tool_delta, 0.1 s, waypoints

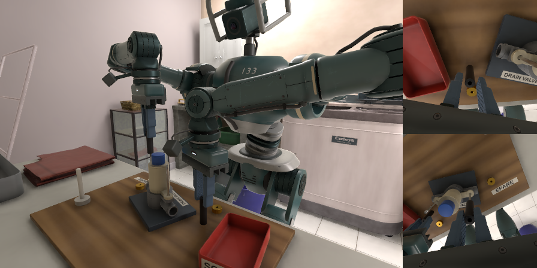R -134 123 552, 0 100 -1, -55 1 84, 15. L 4 247 441, -1 100 0, -54 0 84, 25. Base. Camera 1125, 0 23 97, 100 0 0

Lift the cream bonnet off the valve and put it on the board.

R506551516499500519485 L512522427500499499532 B500500500
